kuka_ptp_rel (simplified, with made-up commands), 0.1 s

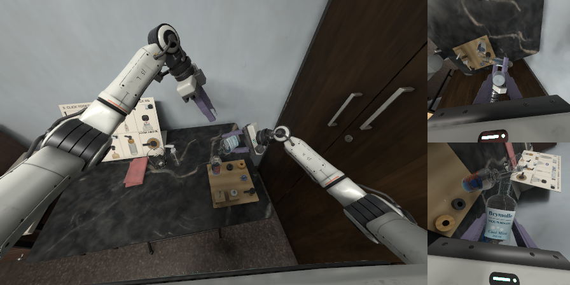R joints 34 30 -35 76 -100 52 -123, 608 -104 830, 42 70 -59, 55 32 77, 70. L joints 74 3 -43 58 -111 97 128, 585 -27 1023, 2 -45 -89, 99 -8 6, 33. Torso joints 381. Base. Head -4 48. Camera 149 -5 1349, 67 -4 -74, -7 -100 0

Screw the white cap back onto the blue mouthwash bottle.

R: PTP_REL {A1 0.76, A2 -0.85, A3 0.83, A4 -3.09, A5 3.27, A6 2.20, A7 -0.87}
R: GRIP(63.4)
L: GRIP(27.6)
